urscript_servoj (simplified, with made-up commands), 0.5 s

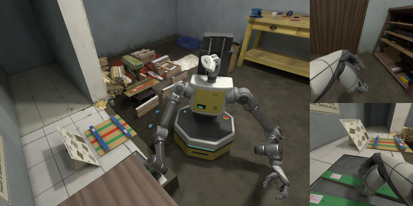R joints 37 20 -16 71 -22 -105 139, 721 -449 66, 51 -31 -80, -51 -86 1, 40, tips 14 23 134, 26 79 136, 7 79 135, -11 43 72. L joints 8 47 -10 123 14 -68 104, 636 387 157, 58 -46 -67, -62 -79 0, 50, tips 13 -17 134, 25 -84 135, 7 -84 136, -11 -44 71. Torso joints 135. Base. Camera 1228 -62 1159, -75 -26 -61, -28 96 -5
right: servoj([0.6497, 0.3550, -0.2782, 1.2349, -0.3899, -1.8391, 2.4255])
right: rq_move(158)
right: set_thumb([0.014, 0.023, 0.134])
right: set_index([0.026, 0.079, 0.136])
right: set_middle([0.007, 0.079, 0.135])
right: set_ring([-0.011, 0.043, 0.072])
left: servoj([0.1446, 0.8150, -0.1826, 2.1485, 0.2496, -1.1821, 1.8154])
left: rq_move(132)
left: set_thumb([0.013, -0.017, 0.134])
left: set_index([0.025, -0.084, 0.135])
left: set_middle([0.007, -0.084, 0.136])
left: set_ring([-0.011, -0.044, 0.071])
set_torso([0.135])
set_base([0.000, 0.000, 0.0000])

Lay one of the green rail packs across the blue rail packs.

right: servoj([0.6263, 0.3388, -0.2882, 1.1731, -0.4000, -1.7611, 2.4733])
right: rq_move(156)
left: rq_move(131)
left: set_thumb([0.013, -0.018, 0.134])
left: set_middle([0.007, -0.084, 0.135])
set_base([0.000, 0.000, 0.0005])
